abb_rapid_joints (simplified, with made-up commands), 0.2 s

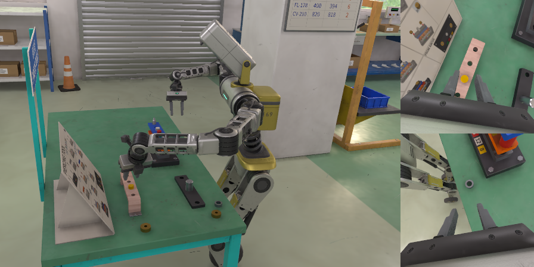R joints 84 100 -92 118 -65 77 -80, 292 -353 104, -2 46 -89, 100 5 0, 46. L joints 89 61 -93 74 -63 70 -63, 531 335 113, 17 -47 -87, -94 -35 0, 36. Torso joints 417. Base. Camera 505 1631 861, -16 -90 -40, -99 15 6
T_ROB_R: MoveAbsJ [84.4,100.0,-91.7,117.8,-65.0,76.9,-79.6], v10, fine, tool0;
T_ROB_R: g_MoveTo 45.5;
T_ROB_L: MoveAbsJ [88.8,61.3,-93.4,73.7,-62.9,70.5,-63.0], v10, fine, tool0;
T_ROB_L: g_MoveTo 36.0;
Set_torso [417.2];
Set_base [0.0,0.0,0.0];

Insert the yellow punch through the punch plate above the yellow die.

T_ROB_L: MoveAbsJ [88.5,61.3,-93.4,73.4,-62.9,70.4,-63.3], v20, fine, tool0;
